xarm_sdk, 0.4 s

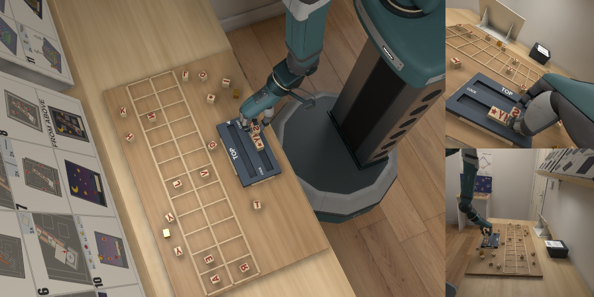R 446 71 81, 2 18 -98, 99 -12 0, 9, tips 15 29 124, 15 61 125, 7 44 71. Base. Camera 753 526 1206, -17 -35 -92, -92 38 2
arm.set_servo_cartesian([446.4, 70.6, 81.3, 179.9, -10.4, 83.4])
arm.set_gripper_position(76)
arm.move_thumb(14.9, 29.0, 124.2)
arm.move_index(15.5, 61.1, 125.1)
arm.move_middle(6.5, 44.0, 71.4)
base.move(0.0, 0.0, 0.0)

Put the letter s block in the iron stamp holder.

arm.set_servo_cartesian([447.3, 126.0, 72.7, 179.8, -11.2, 89.8])
arm.set_gripper_position(44)
arm.move_thumb(14.9, 31.0, 124.4)
arm.move_index(15.2, 58.9, 124.6)
arm.move_middle(6.5, 43.9, 71.6)
base.move(0.1, 0.0, 0.0)
